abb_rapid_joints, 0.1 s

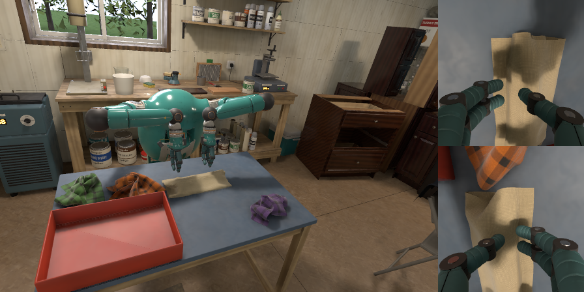R joints 127 63 -75 131 90 -89 -83, 427 -90 75, 27 -1 -96, -96 -1 -27, 15, tips 0 -17 145, 12 15 147, -12 15 146. L joints 140 62 -89 131 -86 77 99, 419 68 74, 24 -4 -97, 97 0 24, 19, tips 0 18 146, 12 -18 146, -12 -16 146. Torso joints 324. Base. Camera 1330 -352 689, -79 40 -46, 40 91 11
T_ROB_R: MoveAbsJ [127.3,62.5,-74.7,131.4,90.0,-89.4,-82.7], vmax, fine, tool0;
T_ROB_R: g_MoveTo 14.6;
T_ROB_R: Set_thumb [0.0,-16.7,145.2];
T_ROB_R: Set_index [11.5,14.5,146.5];
T_ROB_R: Set_middle [-11.5,15.5,146.3];
T_ROB_L: MoveAbsJ [139.8,61.6,-88.6,130.6,-85.6,77.2,98.9], vmax, fine, tool0;
T_ROB_L: g_MoveTo 18.5;
T_ROB_L: Set_thumb [0.0,18.5,145.6];
T_ROB_L: Set_index [11.5,-18.2,146.3];
T_ROB_L: Set_middle [-11.5,-16.1,146.4];
Set_torso [324.0];
Set_base [0.0,0.0,0.0];

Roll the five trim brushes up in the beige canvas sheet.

T_ROB_R: MoveAbsJ [126.2,61.7,-75.5,132.6,88.0,-89.0,-80.9], vmax, fine, tool0;
T_ROB_R: g_MoveTo 11.6;
T_ROB_R: Set_thumb [0.0,-15.7,145.2];
T_ROB_R: Set_index [11.5,13.5,146.5];
T_ROB_R: Set_middle [-11.5,14.5,146.3];
T_ROB_L: MoveAbsJ [140.4,58.6,-89.4,131.0,-87.7,78.3,102.6], vmax, fine, tool0;
T_ROB_L: g_MoveTo 10.3;
T_ROB_L: Set_thumb [0.0,13.5,145.6];
T_ROB_L: Set_index [11.5,-14.2,146.3];
T_ROB_L: Set_middle [-11.5,-12.5,146.4];
Set_base [-0.1,0.0,0.0];
